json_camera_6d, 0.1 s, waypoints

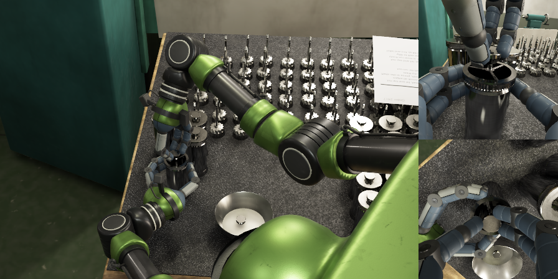R -81 27 1471, 2 74 67, 56 -57 61, 13, tips 0 -14 145, 12 14 146, -12 18 146. L -76 61 1497, 19 -66 73, 98 12 -15, 45, tips 0 31 145, 12 -33 146, -12 -30 147. Camera 1157, -1 -73 -68
{"right": {"position": [-0.081, 0.027, 1.471], "rotation": [-0.830, -0.365, 0.421, 0.557, -0.568, 0.606], "gripper": 0.013, "thumb": [0.000, -0.014, 0.145], "index": [0.012, 0.014, 0.146], "middle": [-0.012, 0.018, 0.146]}, "left": {"position": [-0.076, 0.061, 1.497], "rotation": [-0.007, -0.742, -0.671, 0.982, 0.123, -0.146], "gripper": 0.045, "thumb": [0.000, 0.031, 0.145], "index": [0.012, -0.033, 0.146], "middle": [-0.012, -0.030, 0.147]}}

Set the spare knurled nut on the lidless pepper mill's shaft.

{"right": {"position": [-0.081, 0.030, 1.474], "rotation": [-0.826, -0.373, 0.423, 0.564, -0.565, 0.602], "gripper": 0.001, "thumb": [0.000, -0.007, 0.142], "index": [0.012, 0.008, 0.144], "middle": [-0.012, 0.013, 0.144]}, "left": {"position": [-0.076, 0.063, 1.498], "rotation": [-0.013, -0.747, -0.665, 0.981, 0.118, -0.152], "gripper": 0.031, "thumb": [0.000, 0.004, 0.134], "index": [0.012, -0.010, 0.140], "middle": [-0.012, -0.007, 0.140]}}
